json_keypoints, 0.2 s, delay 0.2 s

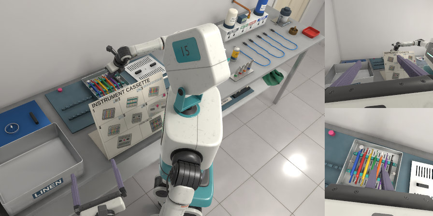R 477 -501 939, 36 -26 -90, -60 -80 0, 14. L 362 262 1197, 42 -90 -7, -88 -43 22, 128. Base. Camera 180 764 2093, -2 -68 -73, -99 -9 11
{"right": {"points": [434.1, -469.2, 1046.3, 487.0, -487.5, 938.8, 466.8, -514.5, 938.7]}, "left": {"points": [311.3, 370.7, 1204.9, 297.4, 230.6, 1213.0, 427.1, 294.1, 1180.2]}, "base": [0.0, 0.0, 0.000]}

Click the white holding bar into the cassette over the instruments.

{"right": {"points": [361.0, -504.1, 1044.5, 423.0, -503.7, 939.8, 409.3, -542.5, 939.6]}, "left": {"points": [311.0, 370.6, 1205.0, 297.2, 230.5, 1213.0, 426.8, 294.1, 1180.3]}}
